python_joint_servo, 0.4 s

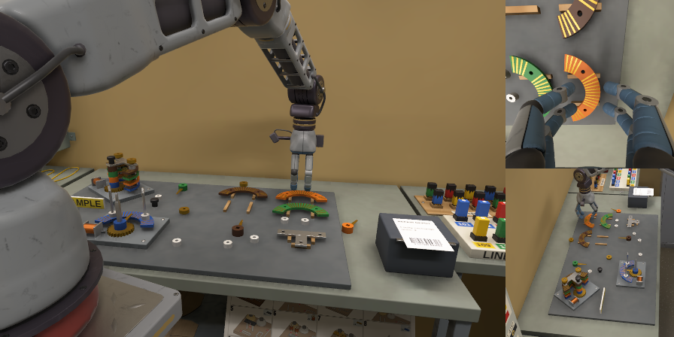R joints 6 67 58 0 56 -21, 964 -80 58, -1 0 -100, 97 25 -1, 41, tips 19 -28 147, 18 29 147, -18 28 146, -18 -29 146. Torso joints 498. Base. Camera 84 -312 388, 87 38 -31, 40 -92 1
arm.servo_j([0.109, 1.166, 1.004, -0.001, 0.986, -0.360])
arm.gripper.move(0.041)
arm.move_thumb(0.019, -0.028, 0.147)
arm.move_index(0.018, 0.029, 0.147)
arm.move_middle(-0.018, 0.028, 0.146)
arm.move_ring(-0.018, -0.029, 0.146)
torso.move(0.498)
base.move(0.000, 0.000, 0.000)

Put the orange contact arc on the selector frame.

arm.servo_j([0.110, 1.173, 0.993, -0.003, 0.985, -0.361])
arm.move_thumb(0.019, -0.029, 0.147)
arm.move_index(0.018, 0.029, 0.146)
arm.move_middle(-0.018, 0.029, 0.146)
